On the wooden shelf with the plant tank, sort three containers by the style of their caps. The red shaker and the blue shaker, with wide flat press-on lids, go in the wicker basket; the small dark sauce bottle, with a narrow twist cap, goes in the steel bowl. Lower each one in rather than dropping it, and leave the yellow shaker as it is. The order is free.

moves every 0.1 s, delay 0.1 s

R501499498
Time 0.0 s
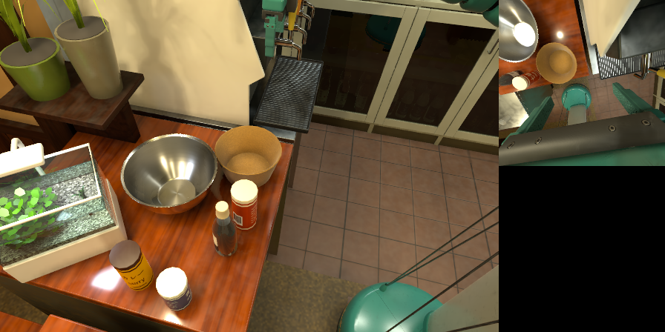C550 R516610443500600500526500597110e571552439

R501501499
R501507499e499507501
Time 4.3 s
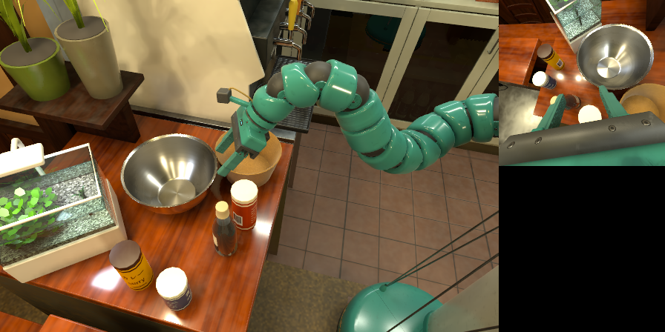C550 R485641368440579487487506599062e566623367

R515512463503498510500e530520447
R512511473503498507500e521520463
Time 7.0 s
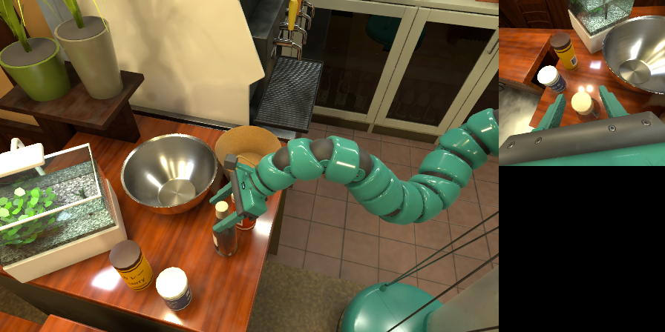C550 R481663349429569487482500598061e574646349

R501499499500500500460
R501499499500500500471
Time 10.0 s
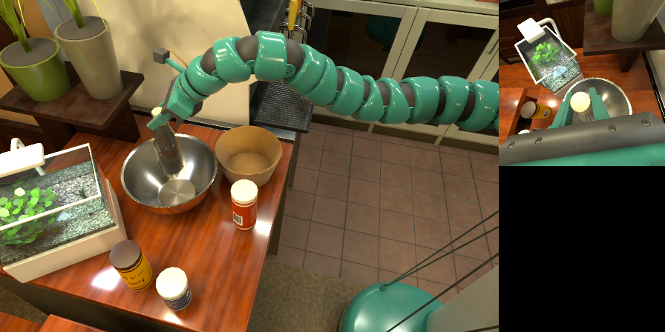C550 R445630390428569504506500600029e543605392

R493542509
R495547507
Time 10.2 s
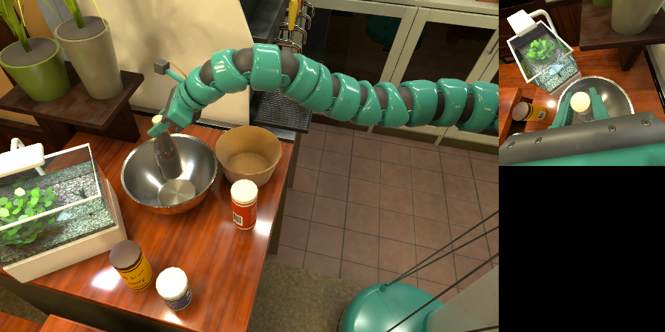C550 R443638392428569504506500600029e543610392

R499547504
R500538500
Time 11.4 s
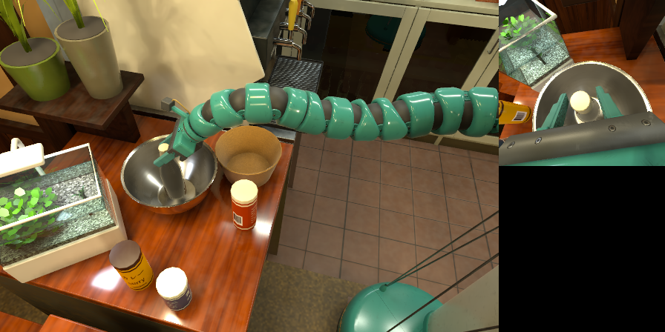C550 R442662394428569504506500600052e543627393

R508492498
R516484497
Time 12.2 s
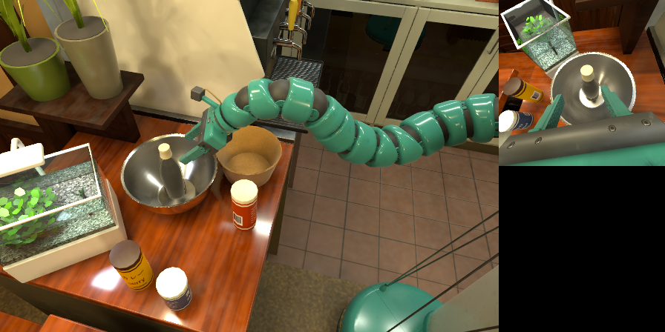C550 R463650388427569501502500600069e555634383

R547507478501497498500
R547510477501497497508
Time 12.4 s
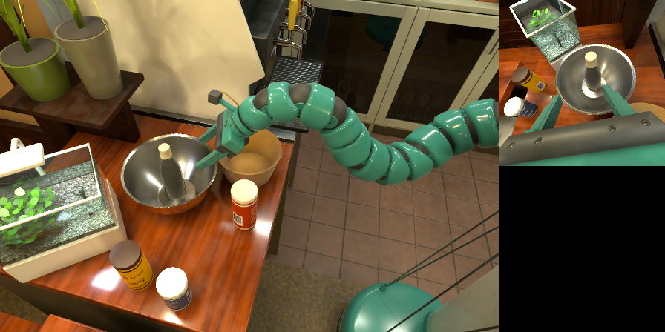C550 R473650384428569500500500600077e561637373

R545512477501497498500
R545516477501497497508
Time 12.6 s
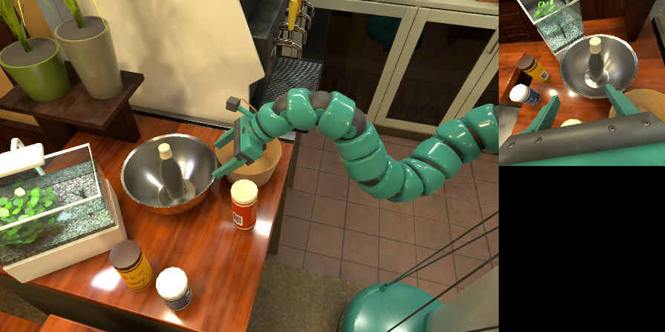C550 R483652380428570498497500600085e567640364

R542517480501498498500
R538519482501498498500e529504467
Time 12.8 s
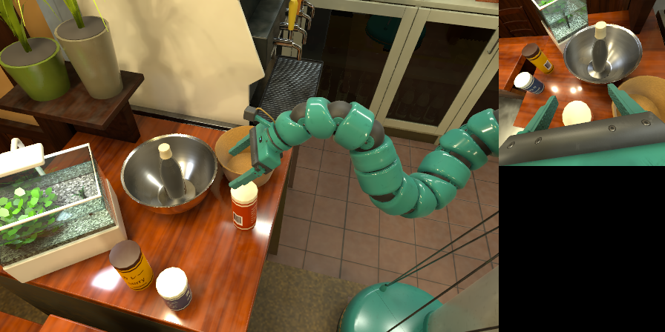C550 R492655375429570496495500600093e574643356

R530516485501498498500
R521511489
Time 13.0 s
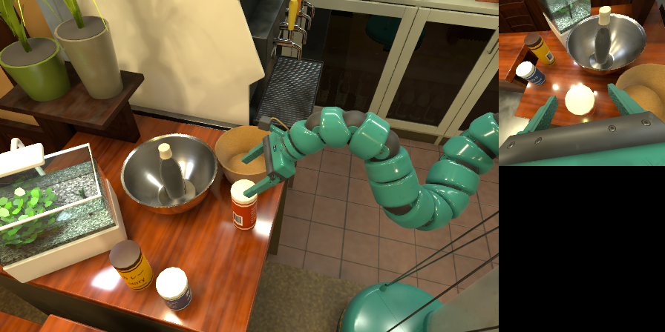C550 R500659372429571495493500600093e580644349

R511507494
R505504497500500498500e504496496
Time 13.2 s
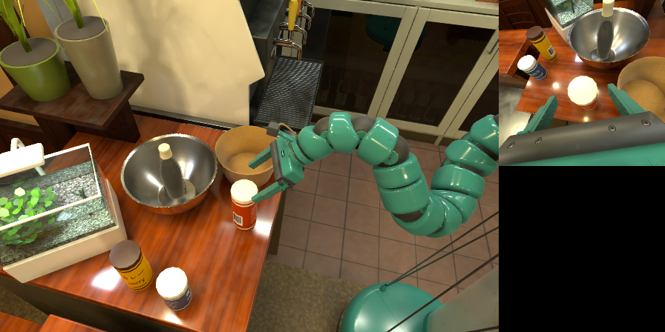C550 R503661370430571495493500600093e584645345

Re502494498
hold
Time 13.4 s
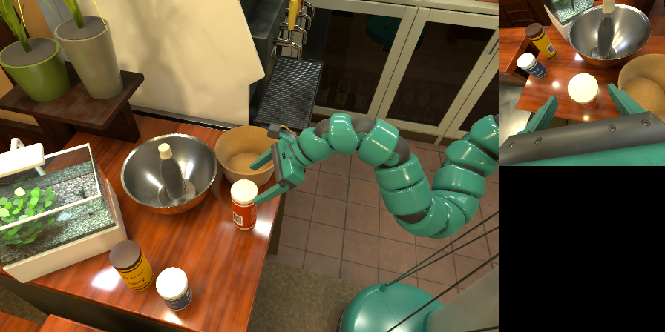C550 R504662370430572495493500600093e585645344

hold
hold
hold
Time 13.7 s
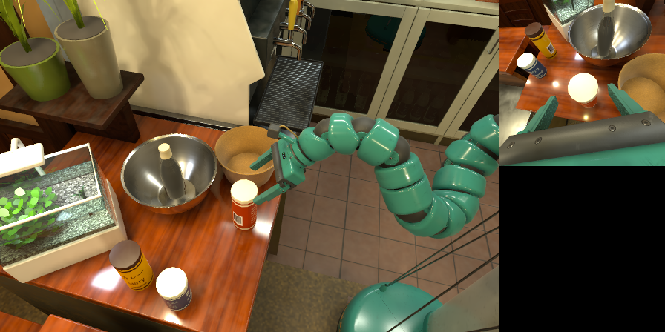C550 R504662370431572495493500600093e585644344

R501500499
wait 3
R496506499
R491514499
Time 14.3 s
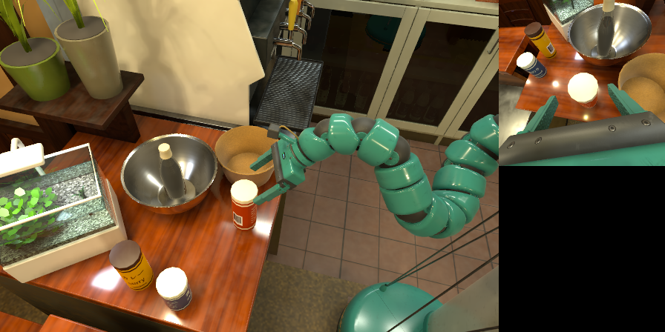C550 R504662370431572495493500600093e585644344

R486521498
R484525498e495524512
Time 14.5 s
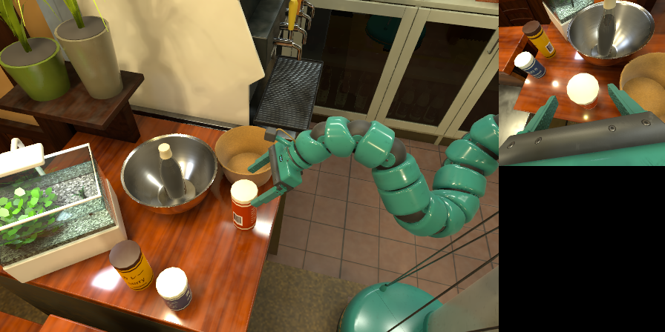C550 R501665370431572495493500600093e585646345

R486523498
R489520499
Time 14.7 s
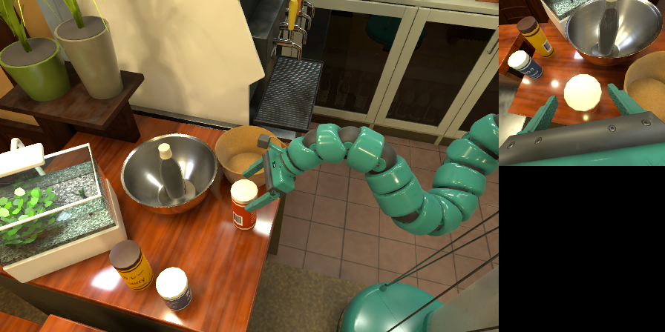C550 R498670370431572495493500600093e584650348

R491515499
R493512499
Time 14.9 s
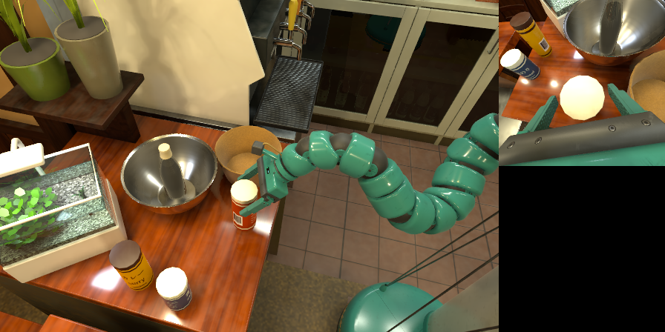C550 R495675369431572495493500600093e583654349

R496507499
R499501499
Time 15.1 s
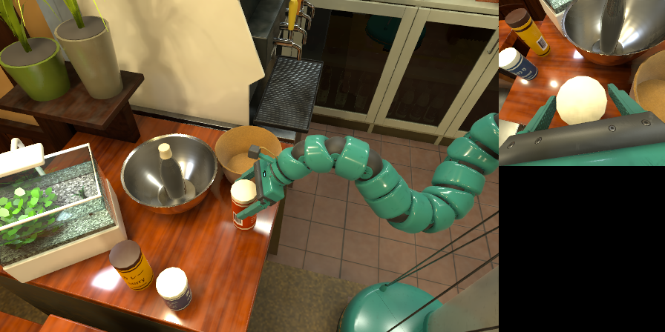C550 R493678369431572495493500600093e583655351

hold
R501498499500500501460
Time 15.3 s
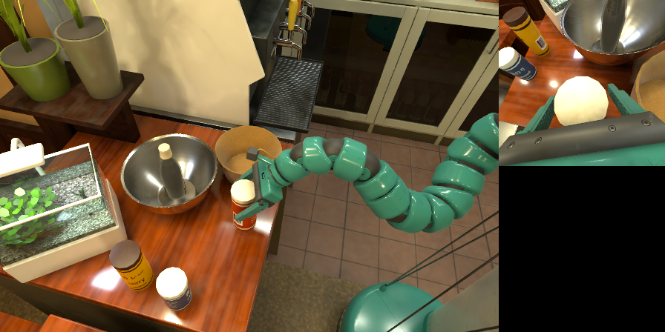C550 R493679369431572495493500600093e583656351

R501499499500500500460
R501500499500500500460
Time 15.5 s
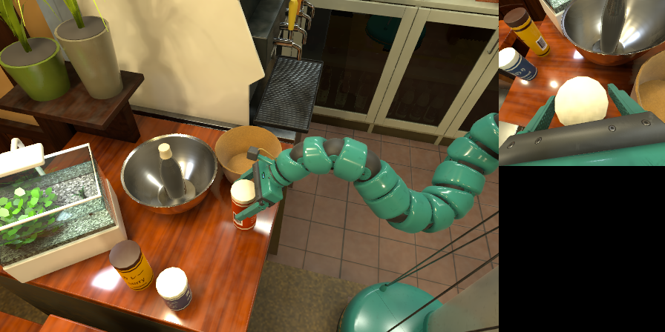C550 R493678369430572495493500600093e583656351

hold
R501499499500500500460
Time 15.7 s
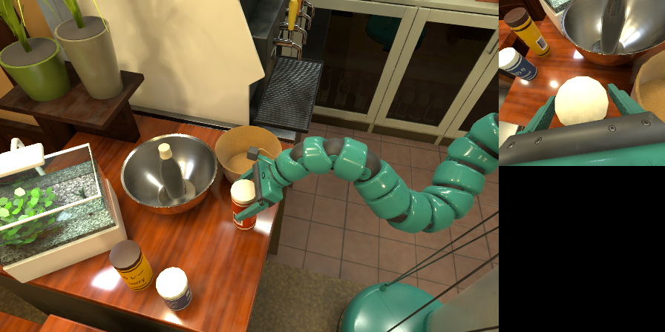C550 R493678369431572495493500600088e583656351

R501499499500499500460
R501499499500500500490
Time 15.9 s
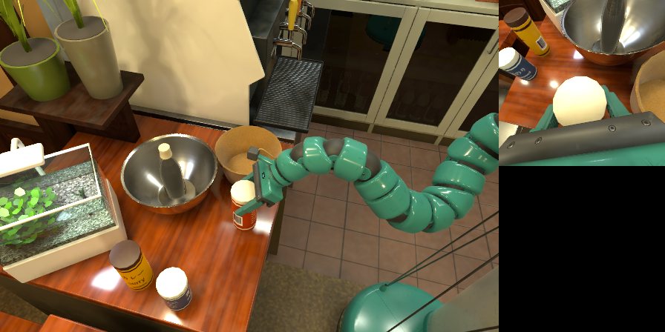C550 R493679369431572495493500600066e583656351

R501499499501500500490
R501498499501500500490
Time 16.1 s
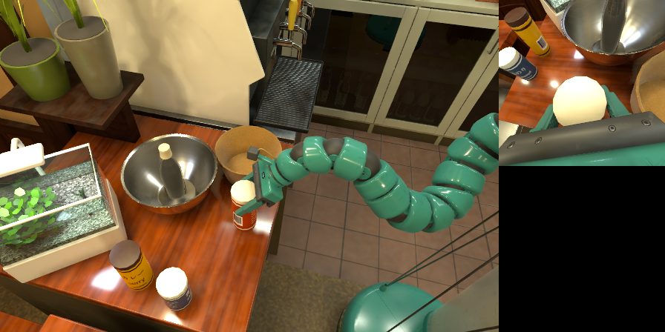C550 R493679369431572494492501600066e583656351

hold
hold
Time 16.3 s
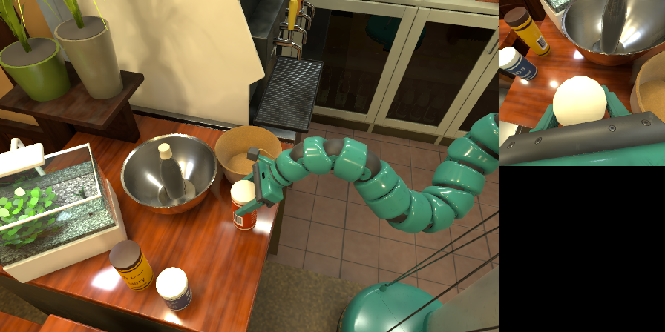C550 R493679369431572495492500600066e583656351

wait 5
R501498499
hold
R501498499
hold
R501497499
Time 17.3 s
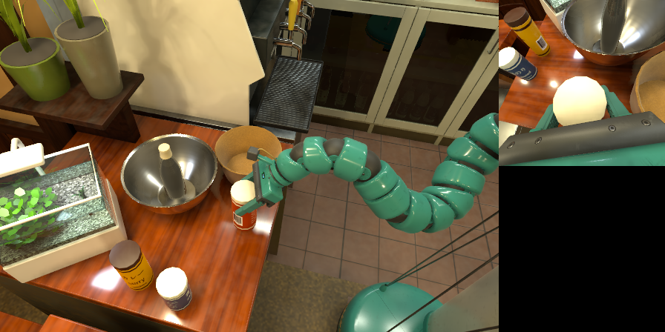C550 R493678369431572495492500600066e583656351

R501489499
R501479500
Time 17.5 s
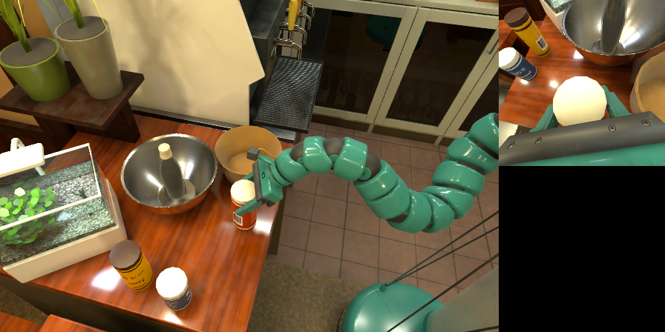C550 R493678369431572495492500600066e583656351

R500467503
R501459507500501500500
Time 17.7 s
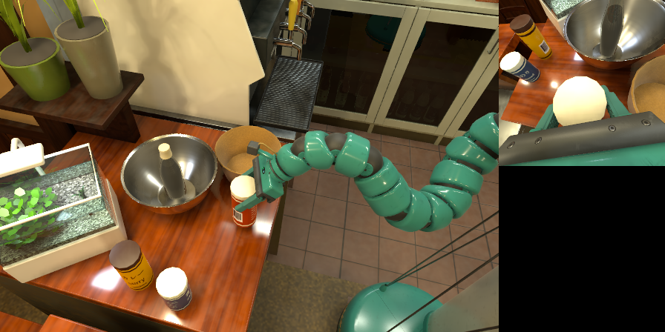C550 R493672370431572495493500600066e582653351

R500455514500503500500
R499454520500504500500e485467509
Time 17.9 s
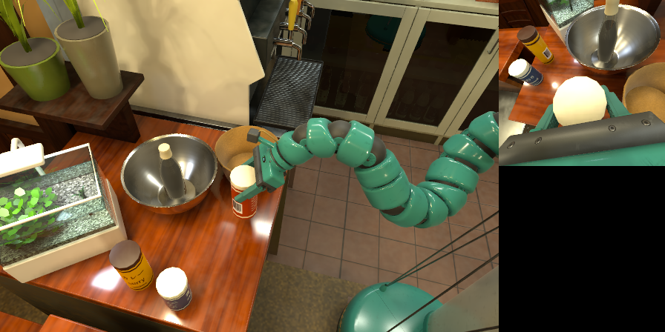C550 R493663372431572496494500600066e579648351

R499455526500505501500
R500458530500505500500e486468516
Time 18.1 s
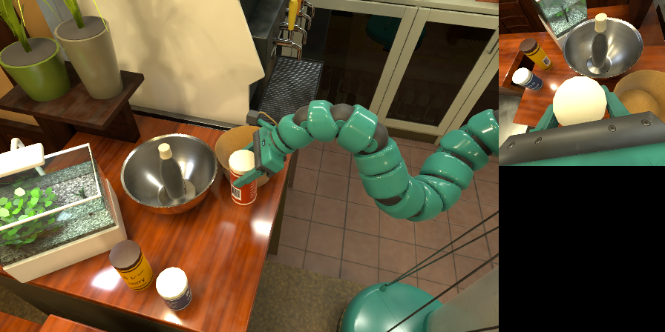C550 R492654377430572498497500600066e575642353

R500470537500507500500e487477522
R498481545500508501500
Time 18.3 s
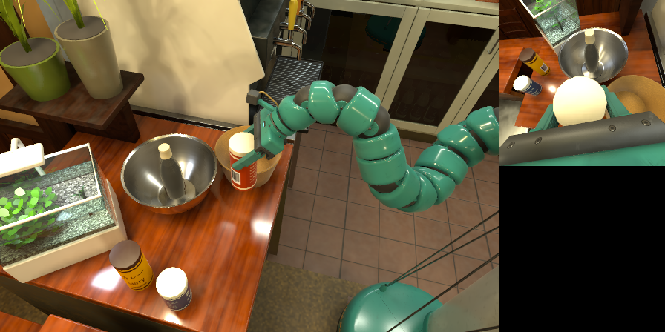C550 R492646384431572501501500600066e572635356

R499496549500508500500
R499505549500509500500
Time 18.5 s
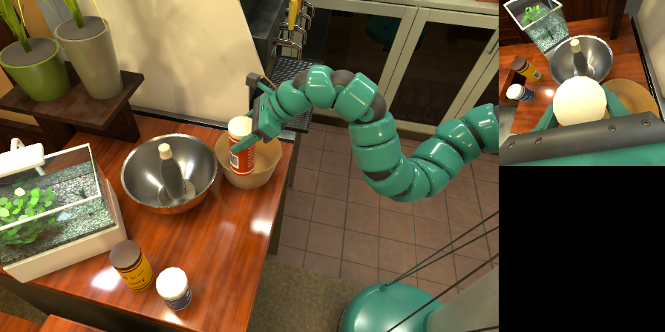C550 R492643394430572505507500600066e570632362

R500508545500509500500
R500508540501508500500
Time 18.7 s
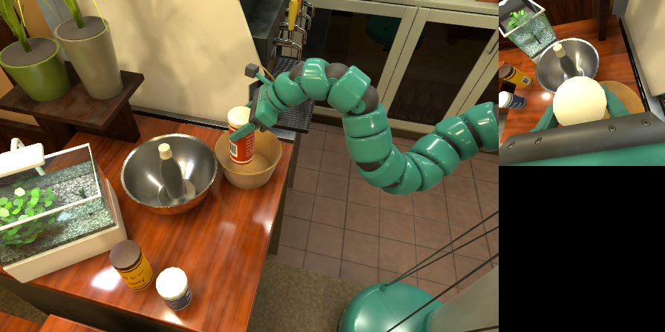C550 R491645405431572510514500599066e568633369

R500505530501506501500
R501502520500503501500
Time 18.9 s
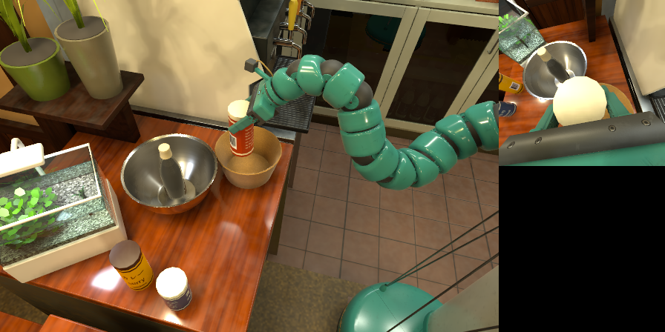C550 R491647413432572514519500598066e567635375

R502500509500502500500
hold
